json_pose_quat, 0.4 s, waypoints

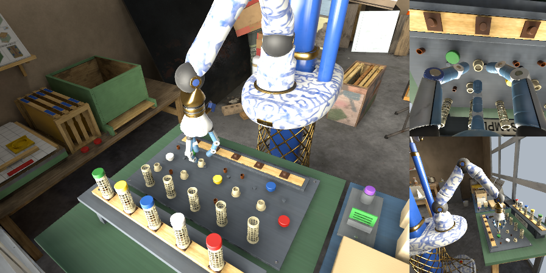R 485 -59 48, -1 0 -100, 44 90 -1, 34, tips 0 -25 147, 22 13 146, -22 12 146. Base. Camera 946 337 566, -62 -50 -60, -57 82 -9
{"arm": {"position": [0.485, -0.059, 0.048], "rotation": [0.004, -0.227, -0.974, 0.002], "gripper": 0.034, "thumb": [0.000, -0.025, 0.147], "index": [0.022, 0.013, 0.146], "middle": [-0.022, 0.012, 0.146]}, "base": [0.000, 0.000, 0.000]}

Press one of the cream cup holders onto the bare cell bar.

{"arm": {"position": [0.486, -0.059, 0.028], "rotation": [0.003, -0.228, -0.974, 0.002], "gripper": 0.027, "thumb": [0.000, -0.020, 0.147], "index": [0.019, 0.011, 0.146], "middle": [-0.018, 0.010, 0.146]}}
